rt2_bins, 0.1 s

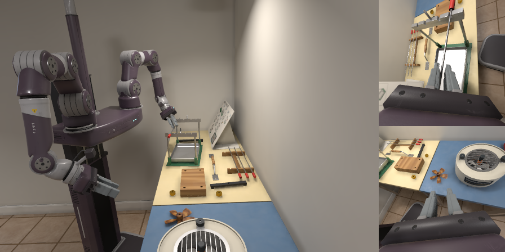R 329 -359 219, 58 49 -64, 65 -76 0, 26. L 234 376 207, 58 -41 -71, -81 -18 -56, 15. Base. Camera 800 -876 631, -33 89 -30, 94 33 -5

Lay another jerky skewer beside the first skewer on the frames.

0 128 128 128 128 128 128 184 126 130 131 128 128 128 215 128 128 128
